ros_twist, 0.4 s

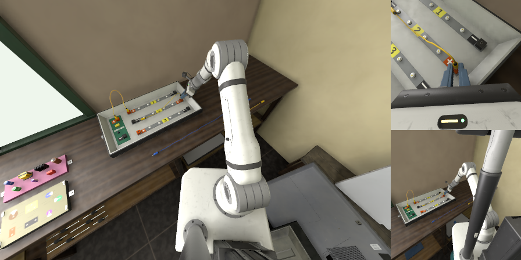R 667 275 46, 5 64 -77, 100 -9 0, 11. Camera -7 153 686, 53 2 -85, 4 -100 0

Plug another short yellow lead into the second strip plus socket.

twist: {linear: {x: -0.001, y: 0.000, z: -0.046}, angular: {x: 0.00, y: 0.00, z: 0.00}}
gripper: {position: 0.000}
